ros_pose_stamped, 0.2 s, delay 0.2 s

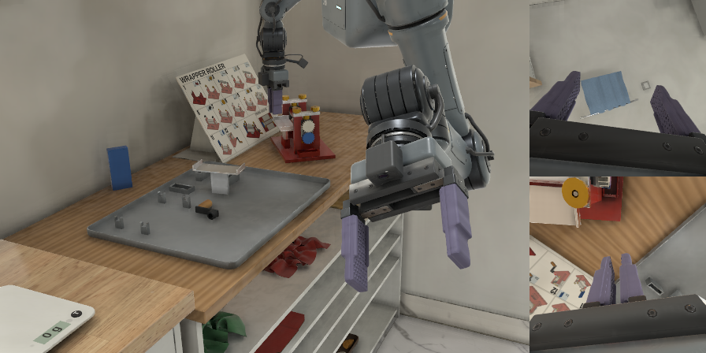R 144 -592 1025, 1 -1 -100, -32 95 -1, 12. L 161 703 1208, 19 82 -54, -77 47 44, 94. Base. Camera 331 1212 1499, -8 -93 -35, -99 10 -4
right_pose: {position: {x: 0.1439, y: -0.5917, z: 1.0249}, orientation: {x: -0.164, y: 0.986, z: -0.004, w: 0.003}}
right_gripper: {position: 0.0123}
left_pose: {position: {x: 0.1612, y: 0.7026, z: 1.2082}, orientation: {x: -0.339, y: 0.809, z: 0.389, w: 0.282}}
left_gripper: {position: 0.0940}
base: {forward: 0.0000, left: 0.0000, turn_left: 0.000}

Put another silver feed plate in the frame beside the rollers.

right_pose: {position: {x: 0.1879, y: -0.5050, z: 1.0070}, orientation: {x: -0.309, y: 0.951, z: 0.000, w: 0.003}}
right_gripper: {position: 0.0203}
left_pose: {position: {x: 0.1611, y: 0.7025, z: 1.2080}, orientation: {x: -0.338, y: 0.809, z: 0.389, w: 0.281}}
